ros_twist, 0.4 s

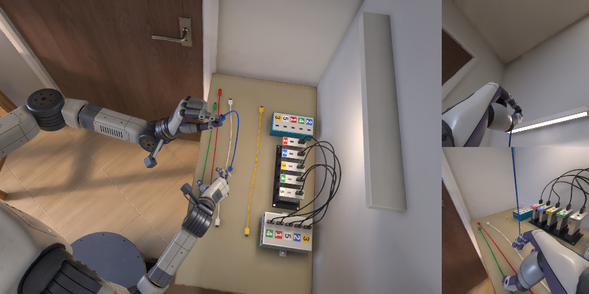R 536 -297 880, 42 53 -74, 85 -52 11, 64, tips 15 7 124, 24 84 125, 6 87 125, -10 40 66, -21 39 60. L 554 -299 1275, 35 -92 18, -15 -25 -96, 0, tips 17 -38 124, 18 -56 126, 7 -45 62, -10 -43 56, -22 -42 51. Base. Camera 207 -480 2000, 37 17 -91, 50 -86 4

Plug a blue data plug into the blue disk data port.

right_twist: {linear: {x: 0.015, y: -0.013, z: -0.064}, angular: {x: -0.85, y: -0.23, z: 0.19}}
right_gripper: {position: 0.033}
right_thumb: {thumb_x: 0.000, thumb_y: 0.029, thumb_z: 0.000}
right_index: {index_x: 0.000, index_y: -0.016, index_z: 0.000}
right_middle: {middle_x: 0.000, middle_y: -0.031, middle_z: 0.001}
right_ring: {ring_x: 0.000, ring_y: 0.000, ring_z: 0.000}
right_little: {little_x: 0.000, little_y: 0.000, little_z: 0.000}
left_twist: {linear: {x: 0.000, y: 0.000, z: 0.000}, angular: {x: 0.00, y: 0.00, z: 0.00}}
left_gripper: {position: 0.000}
left_thumb: {thumb_x: 0.000, thumb_y: 0.000, thumb_z: 0.000}
left_index: {index_x: 0.000, index_y: 0.000, index_z: 0.000}
left_middle: {middle_x: 0.000, middle_y: 0.000, middle_z: 0.000}
left_ring: {ring_x: 0.000, ring_y: 0.000, ring_z: 0.000}
left_little: {little_x: 0.000, little_y: 0.000, little_z: 0.000}
cmd_vel: {linear: {x: 0.000, y: 0.000}, angular: {z: 0.000}}
